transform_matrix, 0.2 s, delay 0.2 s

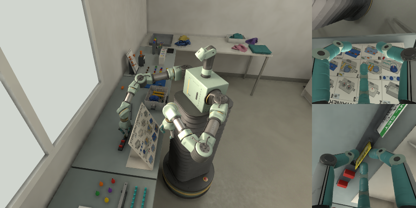R 594 -130 43, 0 0 -100, -84 55 0, 23, tips 0 -19 147, 17 9 147, -17 9 147. L 353 150 239, -10 -14 -98, 11 98 -15, 54, tips 0 35 146, 30 -17 147, -31 -18 147. Base. Camera 758 874 1143, -30 -72 -63, -93 37 2
right matrix: -0.549 -0.836 -0.001 0.594 -0.836 0.549 -0.001 -0.130 0.002 0.000 -1.000 0.043; gripper: 0.023; thumb: 0.000 -0.019 0.147; index: 0.017 0.009 0.147; middle: -0.017 0.009 0.147
left matrix: -0.989 0.107 -0.100 0.353 0.120 0.983 -0.142 0.150 0.083 -0.153 -0.985 0.239; gripper: 0.054; thumb: 0.000 0.035 0.146; index: 0.030 -0.017 0.147; middle: -0.031 -0.018 0.147
base: 0.000 0.000 0.000

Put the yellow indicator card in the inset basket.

right matrix: -0.549 -0.836 0.000 0.594 -0.836 0.549 -0.002 -0.130 0.002 -0.001 -1.000 0.042; gripper: 0.011; thumb: 0.000 -0.014 0.147; index: 0.012 0.006 0.147; middle: -0.011 0.007 0.147
left matrix: -0.989 0.107 -0.100 0.353 0.120 0.983 -0.141 0.150 0.083 -0.152 -0.985 0.239
